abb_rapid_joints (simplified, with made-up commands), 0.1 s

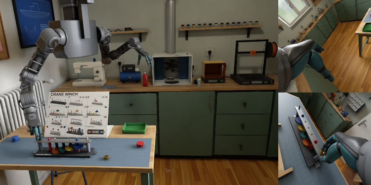R joints -37 16 37 107 36 -46 -6, 270 -564 100, 0 -1 -100, 92 -40 0, 21, tips 15 28 124, 24 65 126, 6 64 126, -10 43 56. L joints -39 28 50 144 56 -81 -1, 303 439 354, 0 0 -100, -100 0 0, 96, tips 15 12 123, 21 -106 124, 4 -106 125, -13 -107 122. Torso joints 569. Base. Camera 1409 -1138 660, -57 77 -28, 81 58 -5
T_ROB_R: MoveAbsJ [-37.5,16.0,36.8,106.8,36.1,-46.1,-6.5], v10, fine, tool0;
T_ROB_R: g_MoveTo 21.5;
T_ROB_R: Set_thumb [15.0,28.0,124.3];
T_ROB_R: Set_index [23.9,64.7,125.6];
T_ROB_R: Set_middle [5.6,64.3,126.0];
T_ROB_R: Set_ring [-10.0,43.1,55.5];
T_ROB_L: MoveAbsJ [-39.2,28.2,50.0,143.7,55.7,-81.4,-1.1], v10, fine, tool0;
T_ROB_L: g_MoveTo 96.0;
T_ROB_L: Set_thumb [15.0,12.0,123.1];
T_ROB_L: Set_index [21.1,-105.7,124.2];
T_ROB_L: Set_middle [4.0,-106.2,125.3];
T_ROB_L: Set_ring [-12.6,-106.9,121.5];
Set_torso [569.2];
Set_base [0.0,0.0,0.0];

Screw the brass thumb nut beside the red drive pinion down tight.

T_ROB_R: MoveAbsJ [-43.2,28.2,34.1,101.2,61.8,-42.7,-30.9], v500, fine, tool0;
T_ROB_R: g_MoveTo 28.9;
T_ROB_R: Set_thumb [15.0,24.1,124.2];
T_ROB_R: Set_index [23.9,69.8,125.6];
T_ROB_R: Set_middle [5.6,69.8,126.0];
T_ROB_R: Set_ring [-10.0,42.9,55.7];
T_ROB_L: MoveAbsJ [-39.1,28.3,50.1,143.6,55.8,-81.5,-1.1], v10, fine, tool0;
